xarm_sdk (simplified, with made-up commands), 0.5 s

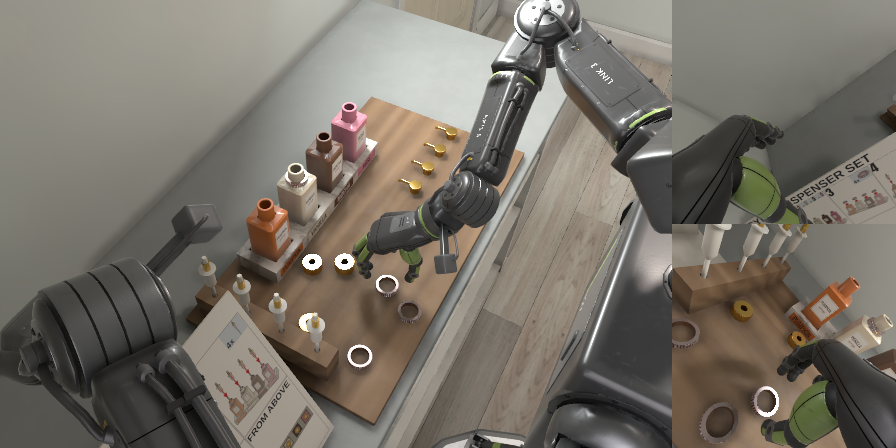R 384 -91 59, -1 0 -100, 96 30 -1, 55, tips 15 12 125, 24 81 126, 6 82 125, -10 40 66, -22 39 60. L 468 355 411, 0 0 -100, -100 0 0, 96, tips 15 12 123, 21 -106 124, 4 -106 125, -13 -107 122, -28 -104 102. Base. Camera 158 455 920, 32 -54 -78, -86 -51 -1
right.set_servo_cartesian([384.3, -91.5, 58.9, -179.6, 0.1, 107.2])
right.set_gripper_position(485)
right.move_thumb(15.0, 11.7, 124.7)
right.move_index(23.7, 81.2, 125.5)
right.move_middle(6.1, 81.7, 125.1)
right.move_ring(-10.3, 40.3, 65.7)
right.move_little(-21.6, 38.7, 59.5)
left.set_servo_cartesian([467.8, 355.1, 410.9, 179.9, -0.1, -89.9])
left.set_gripper_position(850)
left.move_thumb(15.0, 12.0, 123.1)
left.move_index(21.1, -105.7, 124.2)
left.move_middle(4.0, -106.2, 125.3)
left.move_ring(-12.6, -106.9, 121.5)
left.move_little(-28.2, -104.4, 102.2)
base.move(0.0, 0.0, 0.0)

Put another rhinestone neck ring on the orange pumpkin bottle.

right.set_servo_cartesian([383.7, -91.3, 50.3, -179.5, 0.0, 108.2])
right.move_thumb(15.1, 11.5, 124.7)
right.move_index(23.7, 81.4, 125.5)
right.move_middle(6.0, 80.9, 125.5)
right.move_ring(-10.4, 40.3, 65.1)
right.move_little(-21.3, 38.7, 59.6)
left.set_servo_cartesian([466.8, 355.2, 411.1, 179.9, -0.2, -89.9])
left.move_thumb(15.0, 11.9, 123.1)
base.move(0.0, 0.1, 0.0)
